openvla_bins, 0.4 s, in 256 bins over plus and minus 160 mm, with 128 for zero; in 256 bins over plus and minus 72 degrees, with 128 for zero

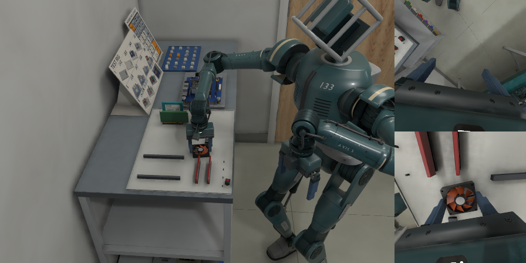R 14 73 1600, 4 79 61, -100 8 -3, 69. L 283 145 1098, 4 79 62, 50 52 -70, 110. Base. Camera 1916, -4 -79 -62

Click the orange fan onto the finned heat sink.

128 122 123 128 128 128 136 128 128 128 128 128 128 255 128 128 128
